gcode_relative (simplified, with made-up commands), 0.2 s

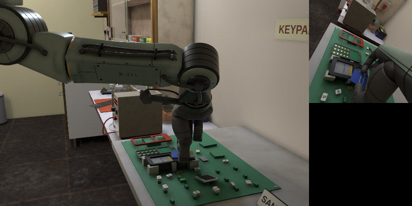R 512 55 36, 0 1 -100, 13 99 0, 16, tips 22 31 129, 23 80 130, 8 53 78, -13 50 69. Base. Camera 397 -592 342, 7 96 -26, 100 -8 -1

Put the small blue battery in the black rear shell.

G91 G1 X-18.0 Y7.4 Z0.1 A0.0 B0.3 C7.7 S0.7
